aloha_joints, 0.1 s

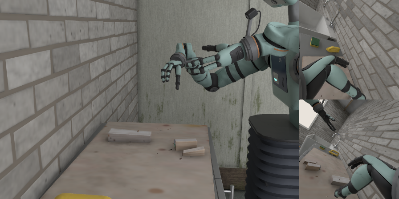R joints 58 30 -26 107 89 -71 26, 501 38 193, 4 53 -85, 48 73 48, 70, tips 13 -2 105, 18 80 105, 3 81 105. L joints -66 88 88 144 -148 57 -17, 420 363 325, 87 -49 -10, -41 -81 42, 81, tips 13 10 103, 18 -89 104, 3 -89 105. Torso joints 218. Camera 454 1212 411, 11 -97 -23, -99 -11 0
[-1.159, 1.535, 1.533, 2.514, -2.591, 0.992, -0.297, 1.00, 0.013, 0.010, 0.103, 0.018, -0.089, 0.104, 0.003, -0.089, 0.105, 1.016, 0.519, -0.456, 1.869, 1.558, -1.238, 0.452, 0.86, 0.013, -0.002, 0.105, 0.018, 0.080, 0.105, 0.003, 0.081, 0.105, 0.218]

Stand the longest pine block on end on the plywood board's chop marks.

[-1.159, 1.534, 1.533, 2.514, -2.590, 0.990, -0.297, 1.00, 0.013, 0.010, 0.103, 0.018, -0.089, 0.104, 0.003, -0.089, 0.105, 1.116, 0.454, -0.539, 1.750, 1.516, -1.265, 0.342, 0.87, 0.013, -0.002, 0.105, 0.018, 0.081, 0.105, 0.003, 0.082, 0.105, 0.218]
